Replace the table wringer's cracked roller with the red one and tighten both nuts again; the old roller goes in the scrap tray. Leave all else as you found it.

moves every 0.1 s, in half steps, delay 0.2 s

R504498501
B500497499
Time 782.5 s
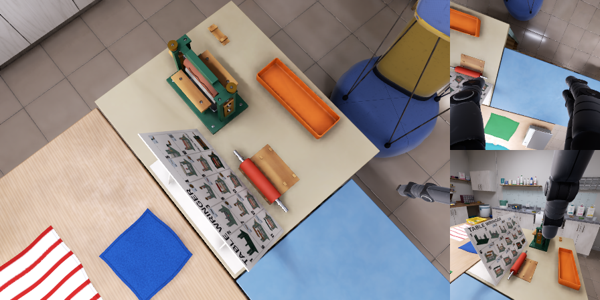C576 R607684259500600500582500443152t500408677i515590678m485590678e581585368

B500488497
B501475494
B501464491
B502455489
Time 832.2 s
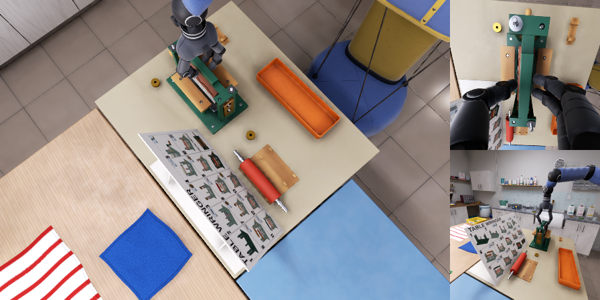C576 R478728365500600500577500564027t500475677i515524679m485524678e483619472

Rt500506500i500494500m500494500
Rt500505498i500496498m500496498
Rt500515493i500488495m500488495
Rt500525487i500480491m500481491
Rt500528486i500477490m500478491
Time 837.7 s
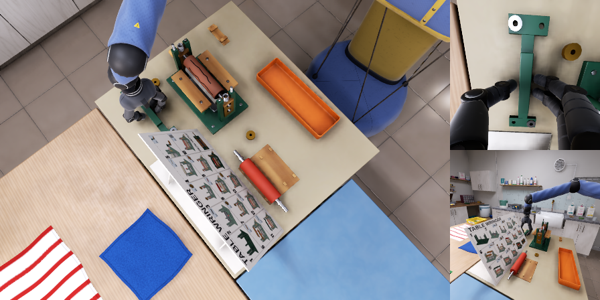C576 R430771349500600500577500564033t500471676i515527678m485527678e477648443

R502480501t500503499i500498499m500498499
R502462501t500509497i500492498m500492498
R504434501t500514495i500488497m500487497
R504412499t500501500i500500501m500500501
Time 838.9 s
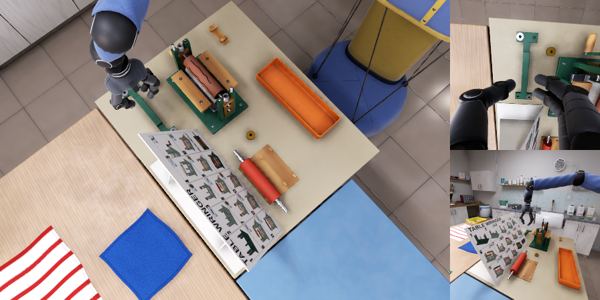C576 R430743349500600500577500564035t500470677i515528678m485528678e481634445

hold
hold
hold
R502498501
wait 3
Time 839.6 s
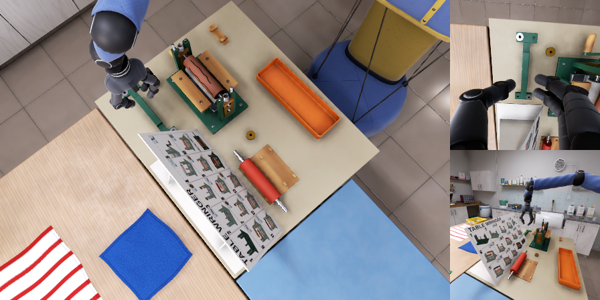C576 R430742349500600500577500564035t500470677i515528678m485528678e481634445

Rt500497501i500504501m500503501
Rt500482505i500518504m500518504
Rt500464506i500537505m500540505
Rt500450500i500552500m500547501
Rt500459495i500539496m500543495
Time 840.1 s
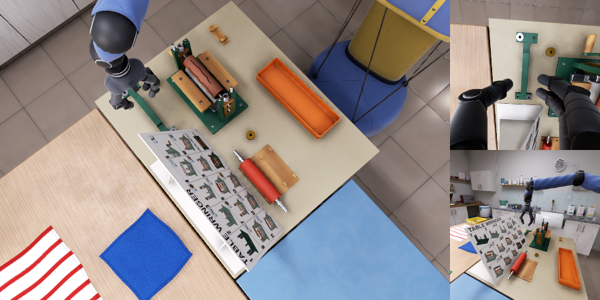C576 R430743349500600500577500564058t500459681i515539681m485539681e481634445

Ri500526495
Rt500487496
Rt500493498i500506498
Ri500501499
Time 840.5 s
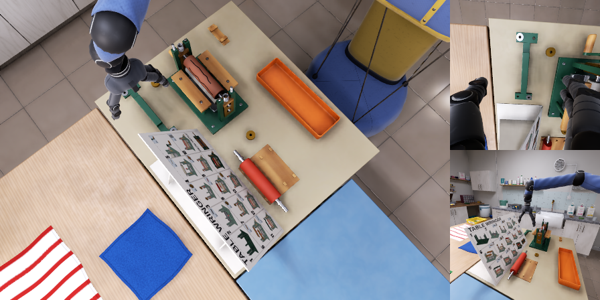C576 R430743349500600500577500564150t500413678i515585680m485586679e481634445

Rt500501500m500501500
R504490501500504500500t500510500i500492500m500491500
R505478503500514500500t500513500i500488500m500488500
R511462511500528500500t500511500i500489500m500489500
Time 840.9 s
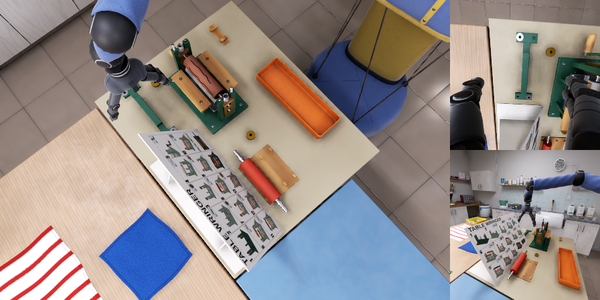C576 R430742349500600500577500564152t500408677i515590678m485590678e481634445

R523450523500546500500t500509500i500490500m500489500
R533446534500558500500t500507500i500489500m500489500e497486540
R539450543500562500500t500506500i500489500m500489500e502470545
R543460550502562499500t500506500i500489500m500489500e501474549
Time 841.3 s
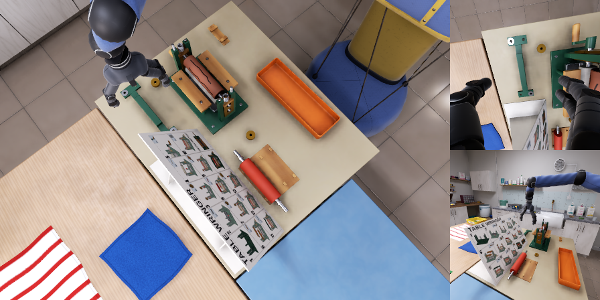C576 R432736351500600500588500547131t500422677i515576679m485576678e481632449

R545464550502562499500t500507500i500489500m500489500e502476551
R546470552502564499500t500507500i500489500m500489500e504476553
R548472553501564498500t500508500i500489500m500489500e501486556
R548474553501564498500t500509500i500489500m500488500e503486555
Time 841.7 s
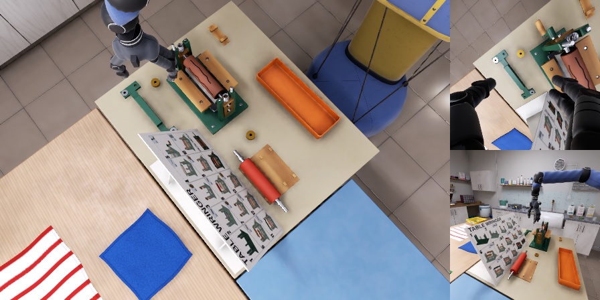C576 R441727362499600500600501497106t500432677i515560678m485559678e481625462

R548476553499562498500t500509500i500489496m500488495e506482557
R548478553499562498500t500509499i500488490m500488488e504492557
R549480557501562498500t500509499i500488484m500488483e500504558
R546492553501554498500t500509498i500488486m500490487e506494550
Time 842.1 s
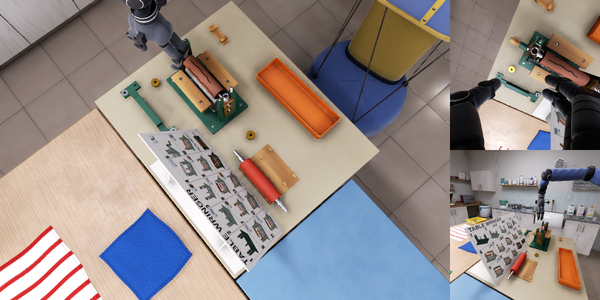C576 R451722374499600499588500453080t500442677i515546676m485544675e482620476

R543508548502540499500t500512491i500489492m500491494e504496545
R534524534502524499500t500512486i500497497m500497498e496512530
R517536516501510498500t500513485i500496499m500496499e491522511
R505538505t500511491
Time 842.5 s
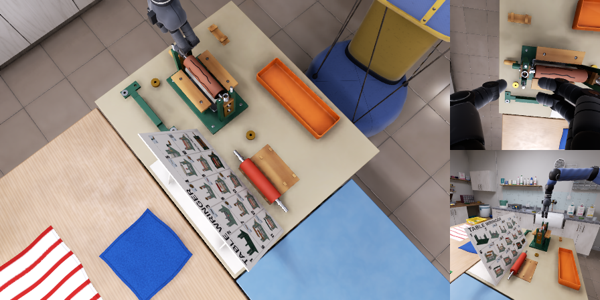C576 R459722384499600500568500426056t500454673i515532661m485532661e484619489

R502526499t500507498i500499500m500499500
R504512499500500500500t500499504i500496499m500496499
Rt500494503i500499500m500499500
Rt500499498
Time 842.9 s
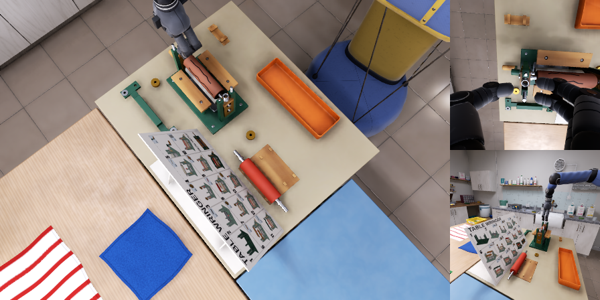C576 R461730386501600500564500423037t500469659i515529660m485529660e482622490

Rt500502496
Rt500503497i500501500
Rt500503499m500501500
R504498501t500503500
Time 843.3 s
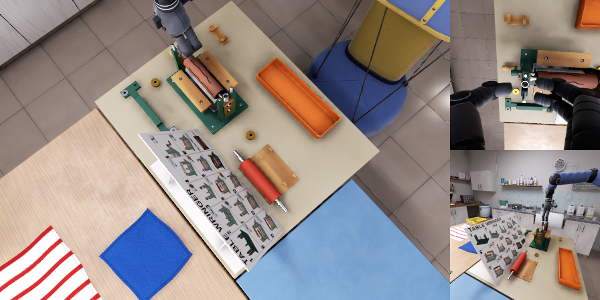C576 R461730386500600500564500423037t500467659i515527660m485527660e482623490

R504506501
R502518501
R502532499
R502540499
R504536501e491518498
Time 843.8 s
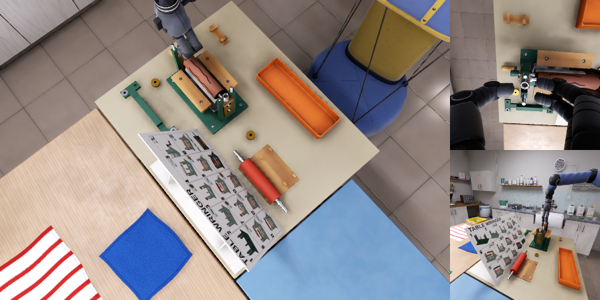C576 R461731386501600500564500423035t500470659i515528660m485528660e481624490

R504524501e494512500
R502508499e496508501
R502502501
hold
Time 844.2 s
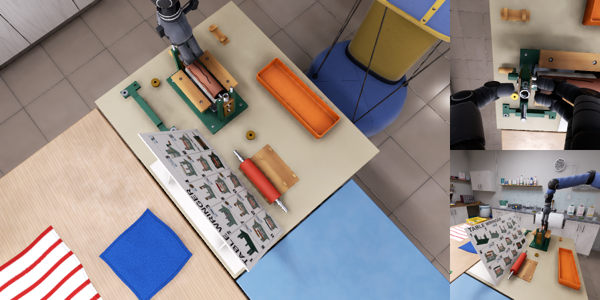C576 R461740386501600500564500423035t500470659i515528660m485528660e480627489

hold
Rt500504500i500496500m500496501
Rt500505500i500495500
Ri500495500m500495500
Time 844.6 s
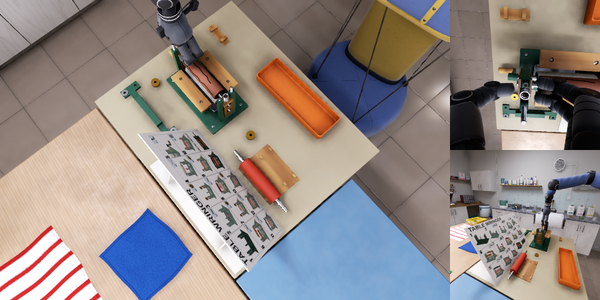C576 R461741386500600500564500423035t500470659i515528660m485528660e480627489

Rt500503500i500495500m500495500
Rt500503500i500495500m500495500
Rt500503500i500495500m500495500
Rt500503500i500495500m500495500
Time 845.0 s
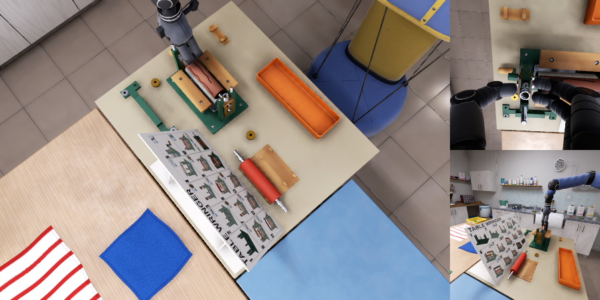C576 R461741386500600500564500423025t500475659i515522660m485523660e480627489

Rt500500499i500501500m500500499
Rt500501498i500498499m500498499
Rt500502498
Rt500503499i500497499m500497499
Ri500497499
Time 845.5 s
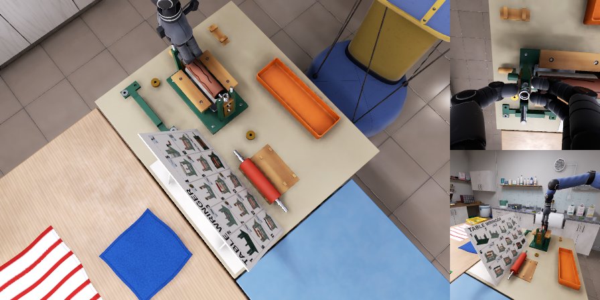C576 R461741386500600500564500423019t500478658i515519660m485519660e480627489

Rm500497499
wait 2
R502486499
R502472499
R504458501t500503499i500497499m500496499
R504448501i500496499
R502444499t500504498m500495498e509478504
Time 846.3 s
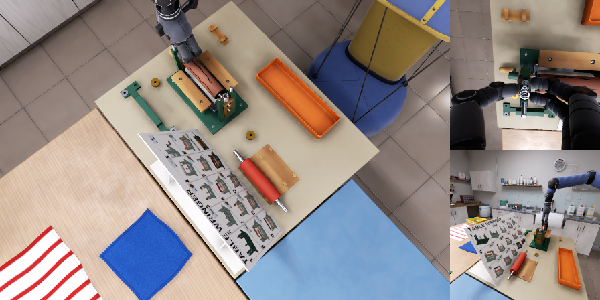C576 R461737386501600500564500423018t500478658i515519660m485519660e480626489

R502444499t500505498i500495498e511476501
R504444499t500506497m500495498e510478499
R508446500i500494498m500494498e510480499
R522446504500498500500
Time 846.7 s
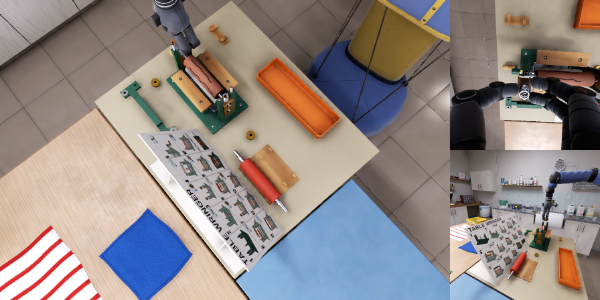C576 R461726386500600500564500423018t500478659i515518660m485518660e482622491

R544454510500492500500t500508496i500494497m500493497
R578484518500488500500
R604522523502484499500e499508527
R613552524502482499500
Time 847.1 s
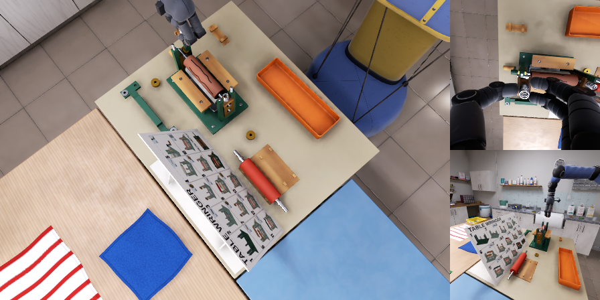C576 R465717386500600499566499425017t500478659i515518661m485518661e485617493

R604572523500482500500
R586592519499482498500e481542507
R569608516499482498500e478546496
R549620511499482498500e475554486
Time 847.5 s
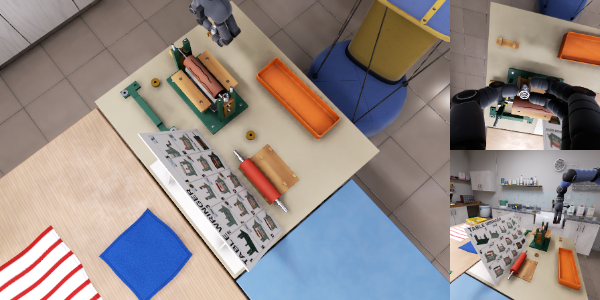C576 R488729392499600500576501435017t500478659i515518661m485518661e484621497

R533624507499480498500e474560480
R518620505499482498500e475558478
R509608504499482498500
R505584503498486499500e479562491
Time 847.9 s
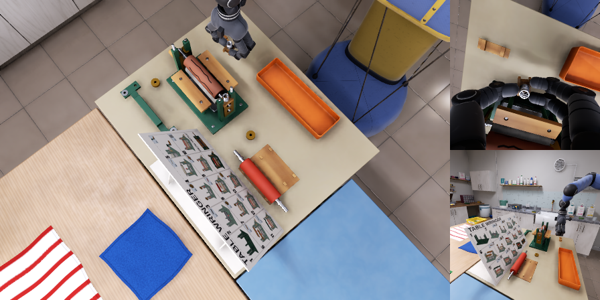C576 R497755394500600501584501446017t500478659i515518661m485518661e479630493

R504560501498490501500e478568504
R502538501e483560507
R502522501e490540507
R502508499498500501500
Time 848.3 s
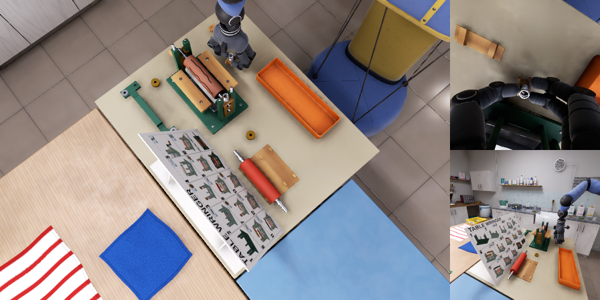C576 R498770394500600501588500453017t500478659i515518661m485518661e475641489

hold
hold
R502498499
hold
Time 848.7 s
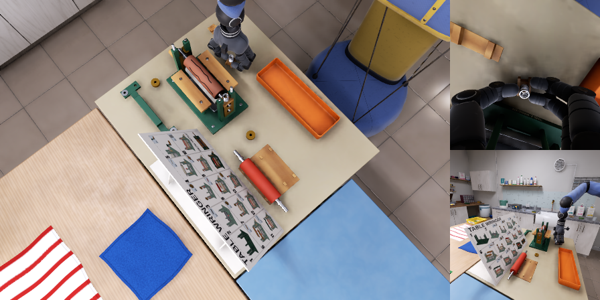C576 R498773394500600500589500454017t500478659i515518660m485518660e474646490

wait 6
Rt500506496i500496498m500495498
Rt500502499i500499499m500499499
Rt500499500i500501500m500501500
Rt500497500i500503500m500503500
Rt500496500i500504500m500504500
Rt500494500i500507500m500507500
Rt500494500i500508500m500508500
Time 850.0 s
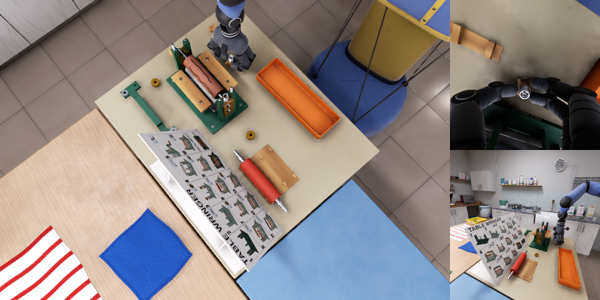C576 R498773394500600500589500454019t500477659i515519660m485519660e474646490

Rt500496500
hold
hold
hold
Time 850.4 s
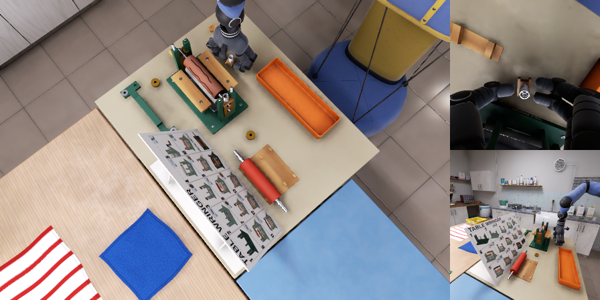C576 R498773394500600500589500454035t500470659i515528660m485528660e474646490

Rt500501500
R502492501
R502480501
R502466501
R502444501
R502426499500496500500
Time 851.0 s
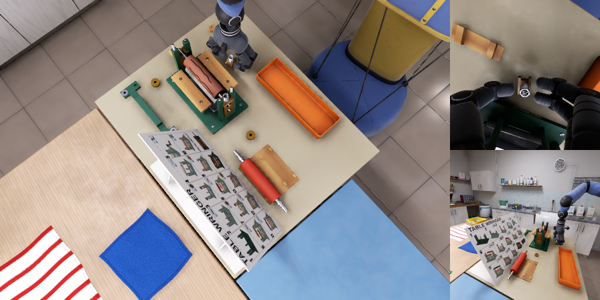C576 R498771394500600500589500454035t500470659i515528660m485528660e474645491

R502414499500480500500e515460517
R503412497502458499500
R504410491502432501500
R501414483500412500500
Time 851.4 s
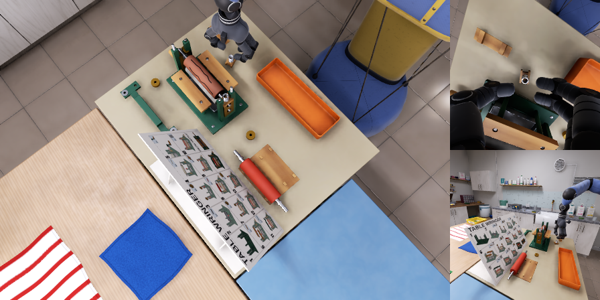C576 R497756394500600499593500463035t500471659i515528660m485528660e476639495

R500424471500404500500e516454483
R498432457502404499500
R498442442502404501500
R500452434500404500500e513460442
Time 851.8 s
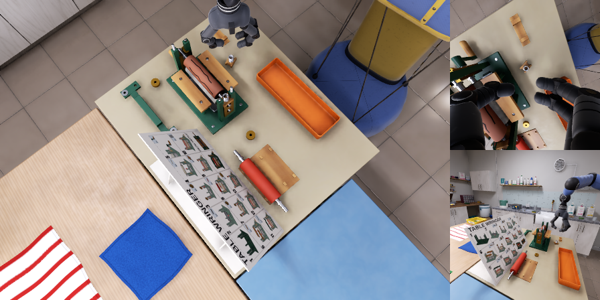C576 R497739390500600499597500525035t500471659i515528660m485528660e479630495

R499458430500404500500e516460437
R499458430500404500500e518460437
R499460430500406500500e518464437
R496458428498406501500e520464438
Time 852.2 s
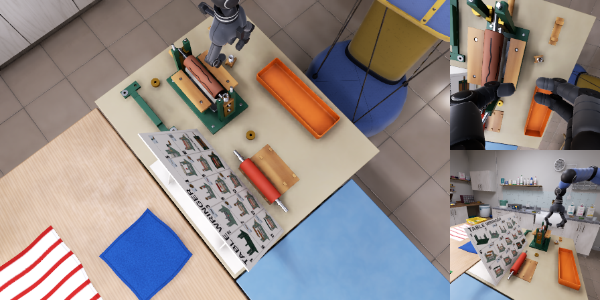C576 R496730378500600500564500577035t500471659i515528660m485528660e483620482

R496460428498404501500e522466438
R498460428498404501500e526466437
R498464428498406501500e527468434
R499482432498416501500e523478435
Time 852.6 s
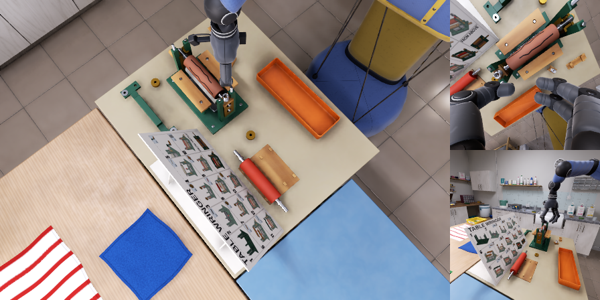C576 R495721360500600501491499600035t500471659i515528660m485528660e488611468

R500518442498434501500
R499546459498456501500
R499552482498480501500
R501542498
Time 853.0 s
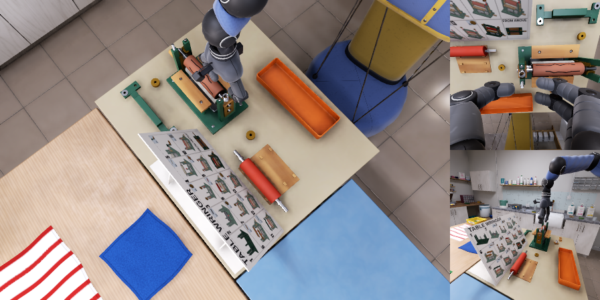C576 R495721347500600501440500580035t500471659i515528660m485528660e493606454

R505526503
R505512503
R504504501
hold
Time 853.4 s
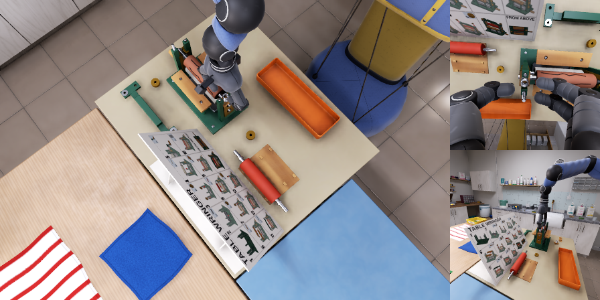C576 R494730345500600500436500577035t500471659i515528660m485528660e491610450

hold
hold
R502506501
R502518501
R502532499e483534492
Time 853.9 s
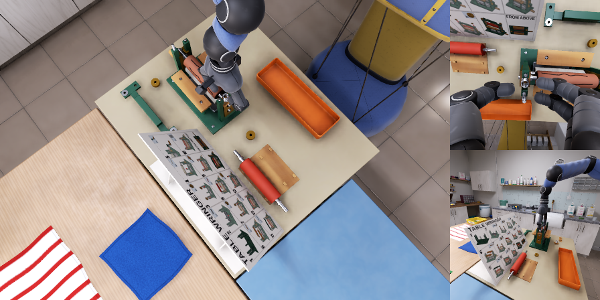C576 R494730345500600500436500577035t500471659i515528660m485528660e491611450

R502540499e473552493
R502538501e476546496
R504526501e486528496
R506510500
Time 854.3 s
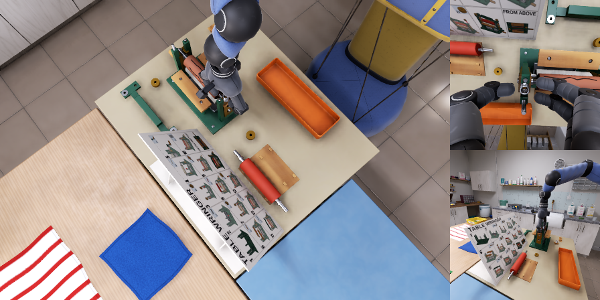C576 R494737345500600500436500577035t500471659i515528660m485528660e488616449

hold
hold
hold
hold
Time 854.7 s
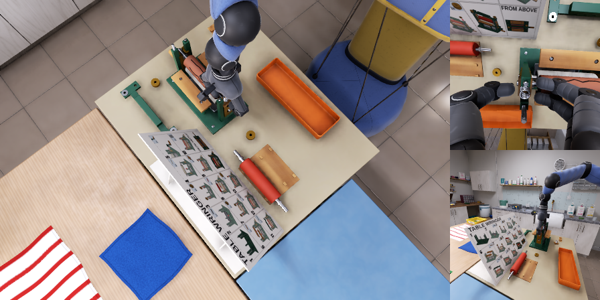C576 R494741345500600500436500577035t500471659i515528660m485528660e486619449

hold
R502498499
hold
R504498499
R504498499
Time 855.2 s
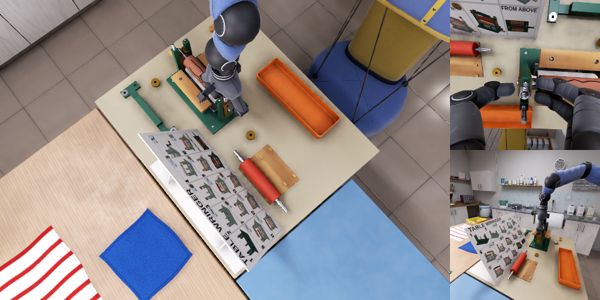C576 R494741345500600500436500577035t500471659i515528660m485528660e486619449

hold
hold
Rt500505500i500495500m500495500
hold
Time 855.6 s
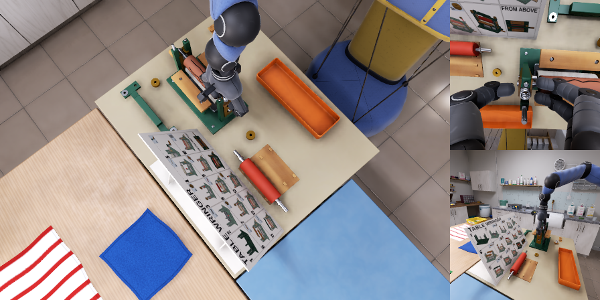C576 R494741345500600500436500577035t500471659i515528660m485528660e486619449

Ri500495500m500495500
Rt500503500i500495500m500495500
Ri500495500m500495500
Rt500503500i500495500m500495500
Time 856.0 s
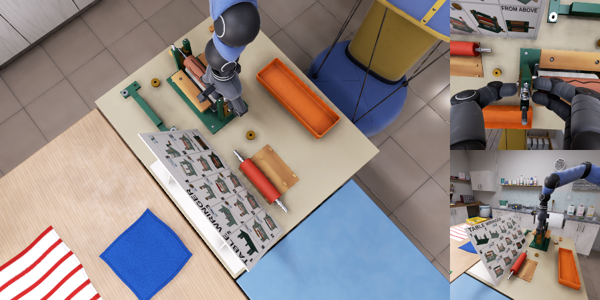C576 R494741345500600500436500577025t500475659i515523660m485523660e486619449

Rt500503500i500499500m500499500
Rt500504500
Rt500501499i500497499m500497499
Rt500501498i500496498m500496498
Rt500502498i500495498m500495498
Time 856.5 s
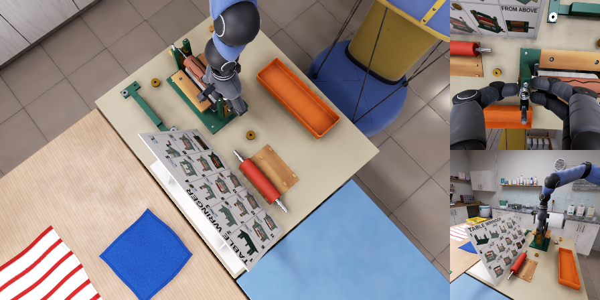C576 R494741345500600500436500577020t500478659i515520661m485520661e486619449

hold
hold
R504488499
R504474499
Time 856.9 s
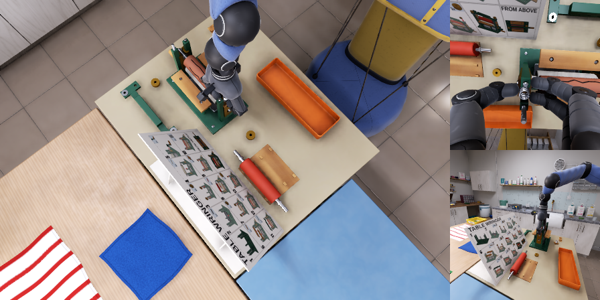C576 R494740345500600500436500577018t500478658i515519660m485519660e486619449

R504458499t500503498
R504448499t500504498i500496498m500496498
R504442499t500505498i500495498m500495498
R504442499
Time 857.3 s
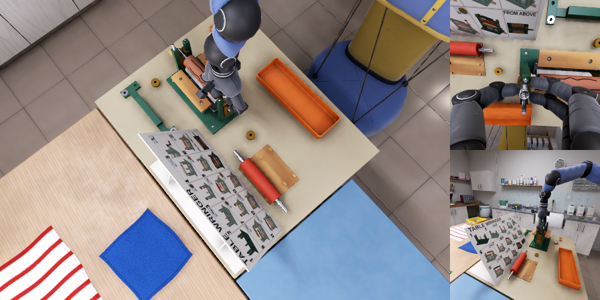C576 R494735345500600500436500577018t500478658i515519660m485519660e487618450

R504442499t500506497i500494498m500494498
R508446500
R538462495t500508496i500494498m500494498e514478492
R573480488
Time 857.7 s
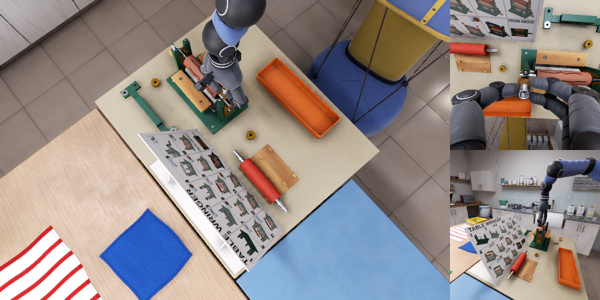C576 R494725345500600500436500577018t500478659i515518660m485518660e489612452

R607500480
R625524477
R617562480e502524441
R593596484e495542439
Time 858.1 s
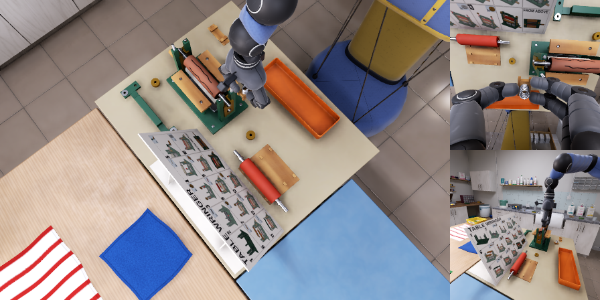C576 R511722342500600500436500577017t500478659i515518661m485518661e492609448

R562622491e484564442
R536634496e476580451
R516636500e474584460
R507630502e476582465
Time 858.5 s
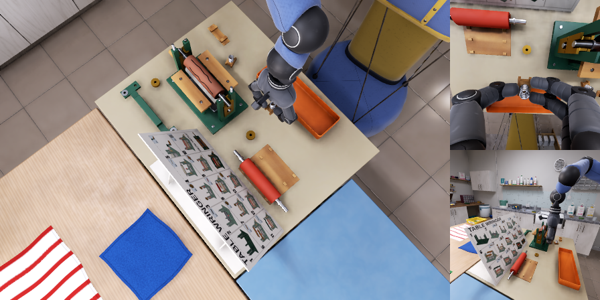C576 R528743339499600501436499577017t500478659i515518661m485518661e493616435

R502604501
R502576501
R501548502
R501528502
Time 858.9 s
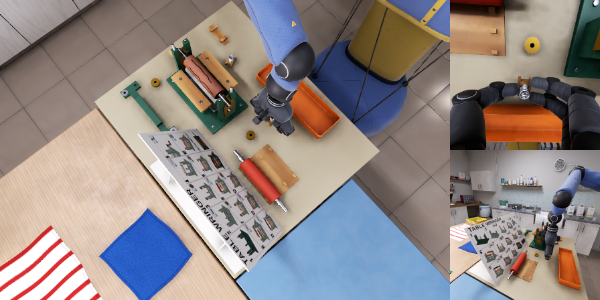C576 R529766339500600501436499577017t500478659i515518661m485518661e489631426

hold
R502502501
hold
hold
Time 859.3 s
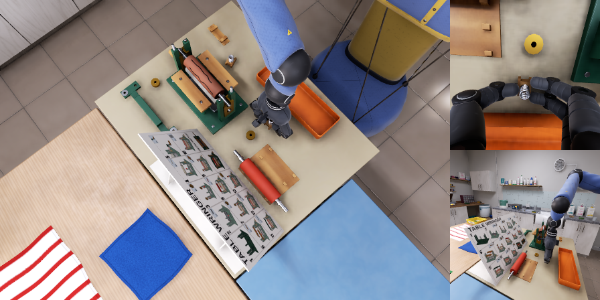C576 R529773339500600500436500577017t500478659i515518661m485518661e487636425

R502498499
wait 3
Rt500507496
Rt500503499i500497499m500497499
Rt500499500i500501500m500501500
Rt500498500i500502500m500502500
Rt500497500i500504500m500504500
Rt500495500i500506500m500505500
Rt500493500i500508500m500508500
Rt500495500
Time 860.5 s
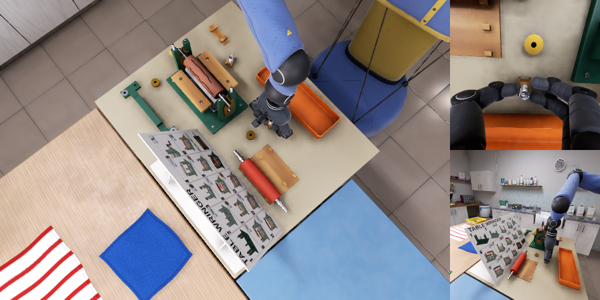C576 R529773339500600500436500577021t500476659i515520661m485520661e487636425

hold
hold
hold
hold
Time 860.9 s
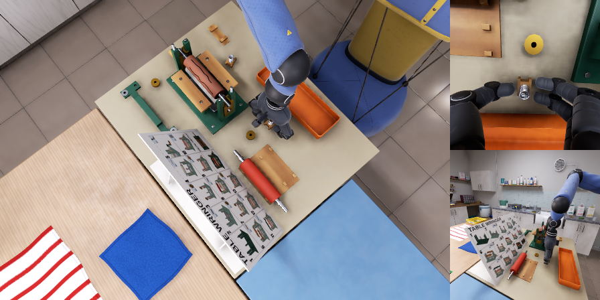C576 R529773339500600500436500577035t500470659i515528661m485528661e487636425

hold
R502492501
R502484501
R502468501i500500499
R502454501
R502454499
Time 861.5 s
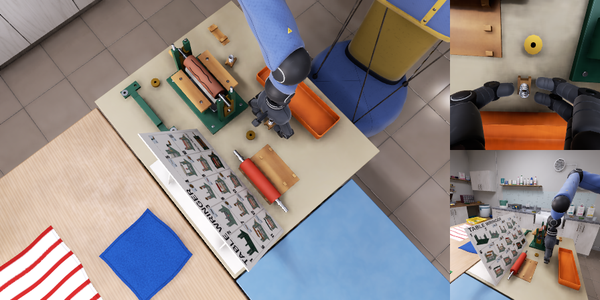C576 R529772339500600500436500577035t500470659i515528661m485528661e487635425

R504464499
R504480499
hold
hold
